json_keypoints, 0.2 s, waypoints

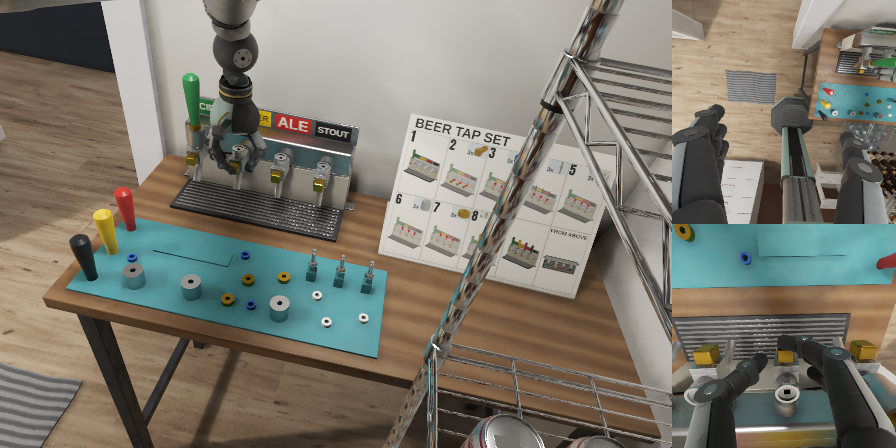R 624 -278 135, 0 3 -100, -6 100 3, 40, tips 0 -28 145, 23 2 143, 0 30 147, -23 34 146. L 536 145 543, 0 0 -100, 0 -100 0, 126, tips 0 76 145, 23 -74 147, 0 -74 147, -23 -74 147. Base. Camera -111 -552 671, 75 5 -66, 17 -98 12
{"right": {"points": [623.8, -280.9, 254.9, 625.8, -307.7, 134.1, 622.2, -247.7, 135.8], "thumb": [0.0, -28.2, 144.8], "index": [23.0, 2.5, 142.5], "middle": [0.0, 29.6, 146.8], "ring": [-23.0, 34.4, 146.3]}, "left": {"points": [536.4, 144.5, 663.2, 536.2, 71.6, 543.1, 536.1, 217.7, 543.3], "thumb": [0.0, 75.7, 144.9], "index": [23.0, -74.0, 146.6], "middle": [0.0, -74.0, 146.6], "ring": [-23.0, -74.0, 146.6]}, "base": [0.0, 0.0, 0.000]}

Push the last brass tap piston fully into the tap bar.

{"right": {"points": [623.8, -280.8, 254.8, 625.8, -307.5, 134.0, 622.2, -247.6, 135.6], "thumb": [0.0, -27.8, 144.5], "index": [23.0, 13.0, 145.6], "middle": [0.0, 28.6, 146.8], "ring": [-23.0, 31.1, 146.3]}, "left": {"points": [537.0, 144.5, 662.9, 536.7, 71.6, 542.9, 536.6, 217.7, 543.0]}, "base": [0.1, 0.0, 0.000]}
